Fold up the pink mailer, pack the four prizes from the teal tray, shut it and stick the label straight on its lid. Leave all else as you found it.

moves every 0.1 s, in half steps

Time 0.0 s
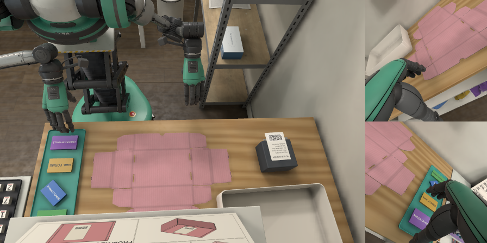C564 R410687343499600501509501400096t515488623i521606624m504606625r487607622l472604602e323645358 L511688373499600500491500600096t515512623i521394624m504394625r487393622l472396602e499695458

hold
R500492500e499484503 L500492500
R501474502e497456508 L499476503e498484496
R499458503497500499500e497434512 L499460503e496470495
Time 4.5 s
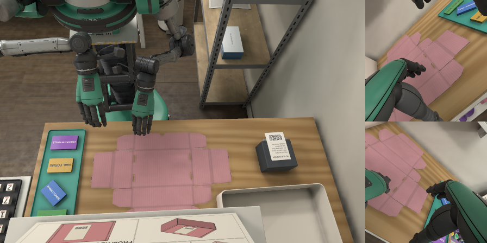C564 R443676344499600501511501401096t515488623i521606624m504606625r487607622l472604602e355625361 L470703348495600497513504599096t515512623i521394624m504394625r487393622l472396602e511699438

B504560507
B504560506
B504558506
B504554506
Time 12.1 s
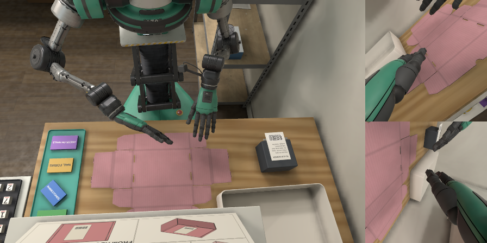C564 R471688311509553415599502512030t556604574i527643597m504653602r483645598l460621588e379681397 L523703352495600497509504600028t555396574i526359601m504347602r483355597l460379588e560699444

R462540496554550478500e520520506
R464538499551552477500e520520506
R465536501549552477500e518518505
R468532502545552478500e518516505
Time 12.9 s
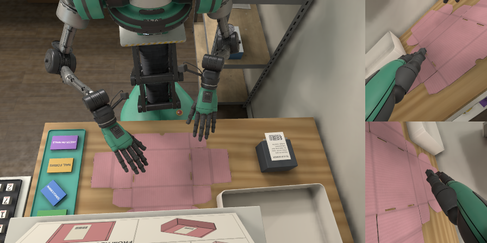C564 R455705314489595471575489434030t556604574i527643597m504653602r483645598l461621588e387688400 L523703353495600497509504600028t555396574i526359600m504347602r483355597l460379587e560699444

R477520507526544485500e513512505
R479518508523542487500l499504495e513510505
R481514507521538488500e512508503 Ll499496495
R484514508520534490500e511506504
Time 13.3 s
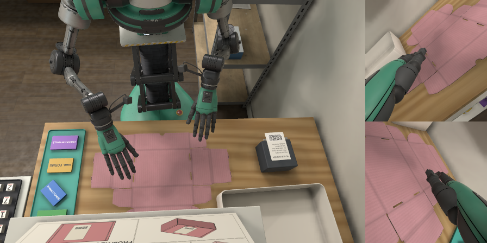C564 R451709316494600492549496413030t556604574i527643597m504653602r483645598l461620589e390690401 L523703353495600497509504600028t555396574i526359600m504347602r483355597l461381590e560699444

R486514507516530492500e508506503
R487510506513526494500
R489508505511522495500
R493504503508516494500
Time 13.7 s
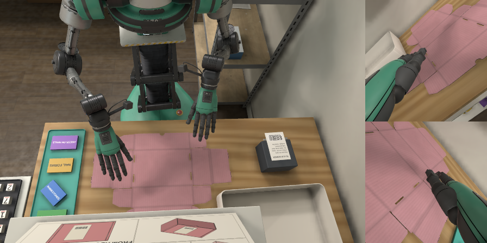C564 R448712318500600503530503405030t556604574i527643597m504653602r483645598l460621588e392692402 L523703353495600497509504600028t555396574i526359600m504347602r483355597l460379588e560699444

R495504503505512497500
R496502502502508499500
hold
hold
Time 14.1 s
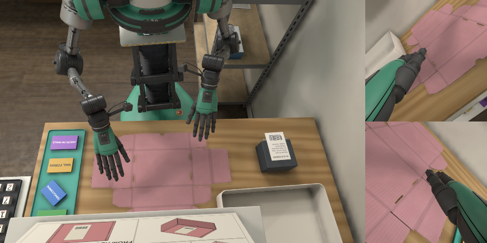C564 R447712318502600506524505403030t556604574i527643597m504653602r483645598l460621588e393692402 L523703353495600497509504600028t555396574i526359600m504347602r483355597l460379588e560699444

R479514488502498499500 L521518465502502499500
R457530474 L544536430506506499500
R449538467502496499500 L552542415507506501500
R449538469502496499500 L553542412506506499500
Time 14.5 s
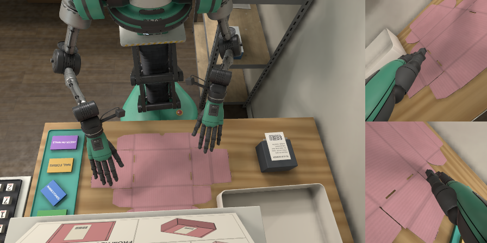C564 R440718314502600507526506404030t556604574i527643597m504653602r483645598l460621588e390691403 L530709341495600501512500599028t555396574i526359600m504347602r483355597l460379588e561697436

R451538472 L552542415505506497500
R457538474500498500500 L550542416504506500500
R472538483 L550544416504508500500i501497496
R487538491 L548544419504506498500
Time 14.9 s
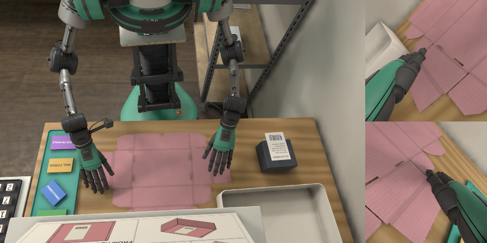C564 R431726309502600508528507404030t556604574i527643597m504653602r483645598l460621588e388690403 L541719323496600507517494598028t555396574i526359600m504347602r483355597l460379588e562692423

R497532499 L533550444502504499500
R500524500 L516554472l500501500
R501518502 L505544491
R499516503l500499500 L502530499
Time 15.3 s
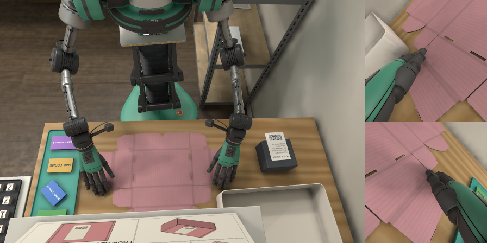C564 R431732308502600507528506404030t556604574i527643597m504655600r483645598l460621588e389691404 L546729315497600508519493598028t555396574i527359600m504347602r483355597l461381590e560690417

R499514503502500499500 L500516500l499496495
Rm500497503 Li500498498
Rm500496504l499504495 Li500498498
Rm500496505 Li500498497m500502502
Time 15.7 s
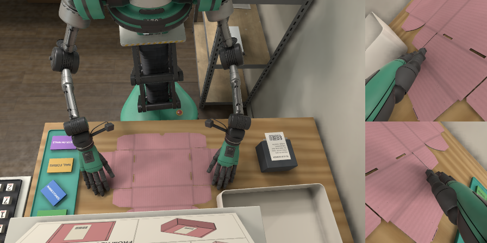C564 R431732309503600506528505404031t556604574i527643597m504656598r483646597l461619590e389692405 L546731315497600506519495598030t555396574i527357598m505345600r483355597l460380588e560691418

R499506503m500497504 L499504503
R497504517505496502500r500499500 L501504520504502500500i500497496m499502503
R491502536506490499500m500495506 L502502541504504500500i500499498m499503503l500498497
R478500555506476499500r499500500 L506502564504506503500m500504505
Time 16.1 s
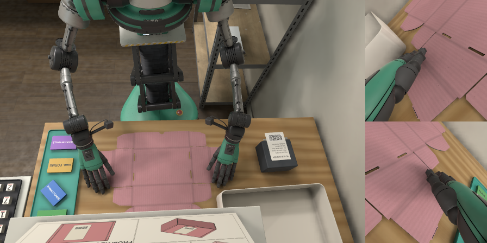C564 R430732312503600506531505405031t556604574i527644596m504657598r483645597l460621588e386691408 L546731318497600507520494598031t555396574i527356597m504344599r483355597l460379588e561692422

R468500567507462497500m501494507r499499501 L510502577504510505500i500500499
R463502567507456497500m501494508r500499501 L513502582505512506500m500504505
R464504564507454497500m501493508 L512502581507512505500
R467502560509454496500 L512502581507512505500m500505505
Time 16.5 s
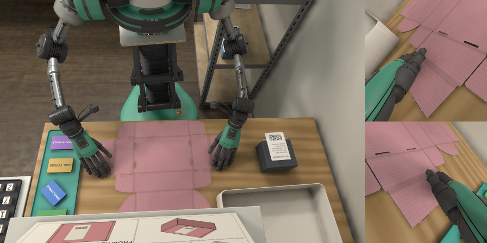C564 R423732325503600509558505419031t556604574i527643596m504656599r482645597l460621588e374686417 L548731335493599508528494596030t555396574i526358599m504345600r483355597l461380588e568694436

R466502559509454496500m501492508 L512502581507512505500i500499497
R467504556510452497500l500502497 L512502581507512505500i501498497m501505506
R471504554511452499500m501493507 L512502581507510505500i501497496e514492566
R474504552511452499500m501493508 L511502579507510505500
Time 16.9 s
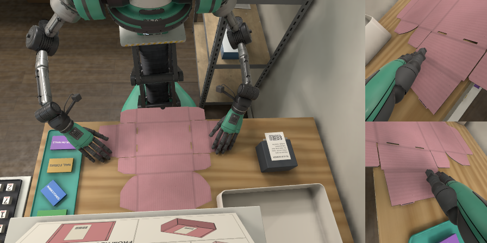C564 R416731337502599513582506443030t556604574i527643596m504654601r482644597l461621588e367680420 L551730352490599510536494593029t555396574i527358600m504346601r483355597l461380588e572692451

R479504548509456500500 L509502573506512504500i500497496
R486504531507472501500m502493508r500499501 L506502548505508502500m500504505
Rr500501500
R498506505506496504500r500501500 Lm500504504
